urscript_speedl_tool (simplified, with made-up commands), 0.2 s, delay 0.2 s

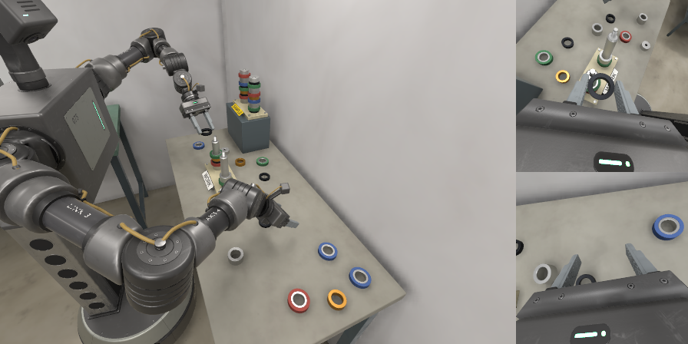R 100 601 534, 59 71 39, 55 0 -83, 81. L -204 468 867, 45 71 -55, -77 0 -63, 46. Base. Camera 667, 1 62 78, 100 -1 0

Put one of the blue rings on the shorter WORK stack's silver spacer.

right: speedl(in_tool([0.076, 0.208, 0.078, -0.39, -0.03, 0.41]), a=5)
right: rq_move(66)
left: speedl(in_tool([0.014, -0.027, 0.059, 0.07, 0.01, -0.03]), a=5)
left: rq_move(170)
set_base([0.000, 0.000, 0.00])
